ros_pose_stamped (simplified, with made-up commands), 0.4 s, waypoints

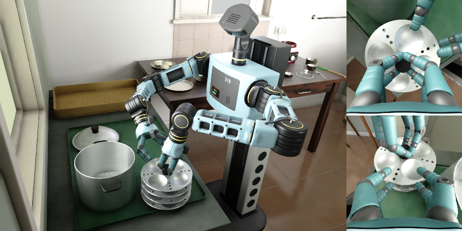R 502 146 132, -4 81 -58, 100 5 0, 50, tips 19 -33 131, 19 33 131, -19 32 131, -19 -32 131. L 498 227 136, 16 -16 -97, -72 -70 0, 0, tips 19 3 128, 19 -6 128, -19 -14 129, -19 10 130. Base. Camera 848 902 767, -42 -77 -49, -89 45 4
right_pose: {position: {x: 0.5021, y: 0.1461, z: 0.1321}, orientation: {x: -0.613, y: -0.643, z: -0.315, w: 0.334}}
right_gripper: {position: 0.0503}
right_thumb: {thumb_x: 0.0186, thumb_y: -0.0332, thumb_z: 0.1313}
right_index: {index_x: 0.0186, index_y: 0.0333, index_z: 0.1312}
right_middle: {middle_x: -0.0186, middle_y: 0.0320, middle_z: 0.1308}
right_ring: {ring_x: -0.0186, ring_y: -0.0325, ring_z: 0.1311}
left_pose: {position: {x: 0.4982, y: 0.2266, z: 0.1359}, orientation: {x: 0.915, y: -0.388, z: 0.106, w: 0.044}}
left_gripper: {position: 0.0000}
left_thumb: {thumb_x: 0.0192, thumb_y: 0.0035, thumb_z: 0.1276}
left_index: {index_x: 0.0186, index_y: -0.0056, index_z: 0.1283}
left_middle: {middle_x: -0.0186, middle_y: -0.0143, middle_z: 0.1293}
left_ring: {ring_x: -0.0186, ring_y: 0.0101, ring_z: 0.1297}
base: {forward: 0.0000, left: 0.0000, turn_left: 0.000}

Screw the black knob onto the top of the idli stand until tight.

right_pose: {position: {x: 0.5043, y: 0.1498, z: 0.1335}, orientation: {x: -0.598, y: -0.655, z: -0.310, w: 0.343}}
right_gripper: {position: 0.0501}
right_thumb: {thumb_x: 0.0186, thumb_y: -0.0333, thumb_z: 0.1313}
right_index: {index_x: 0.0186, index_y: 0.0330, index_z: 0.1316}
right_middle: {middle_x: -0.0186, middle_y: 0.0333, middle_z: 0.1317}
right_ring: {ring_x: -0.0186, ring_y: -0.0319, ring_z: 0.1310}
left_pose: {position: {x: 0.4988, y: 0.2241, z: 0.1325}, orientation: {x: 0.833, y: -0.540, z: 0.104, w: 0.066}}
left_thumb: {thumb_x: 0.0181, thumb_y: -0.0011, thumb_z: 0.1250}
left_index: {index_x: 0.0186, index_y: 0.0048, index_z: 0.1224}
left_middle: {middle_x: -0.0186, middle_y: 0.0034, middle_z: 0.1222}
left_ring: {ring_x: -0.0186, ring_y: -0.0068, ring_z: 0.1217}
base: {forward: 0.0000, left: 0.0001, turn_left: 0.000}
